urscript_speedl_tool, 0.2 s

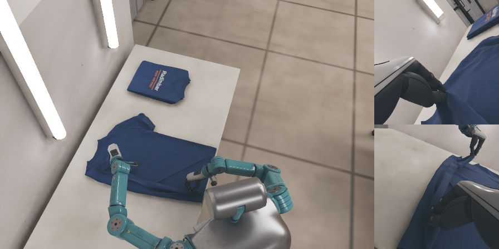R 90 1681 733, -10 91 -39, -96 0 26, 0, tips 15 38 125, 22 48 125, 6 49 125. L -318 1622 915, -18 91 37, 41 41 -81, 0, tips 15 -37 125, 21 -50 126, 5 -49 125. Base. Camera 1726, 3 83 56, 100 -4 0

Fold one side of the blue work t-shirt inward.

speedl(in_tool([-0.005, -0.002, 0.009, -0.01, 0.21, -0.01]), a=5) # right
rq_move(255) # right
set_thumb([0.000, 0.000, 0.000]) # right
set_index([0.000, 0.000, 0.000]) # right
set_middle([0.000, 0.000, 0.000]) # right
speedl(in_tool([0.045, -0.015, 0.072, 0.18, -0.01, -0.03]), a=5) # left
rq_move(255) # left
set_thumb([0.000, 0.000, 0.000]) # left
set_index([0.000, 0.000, 0.000]) # left
set_middle([0.000, 0.000, 0.000]) # left
set_base([0.000, 0.000, 0.00])
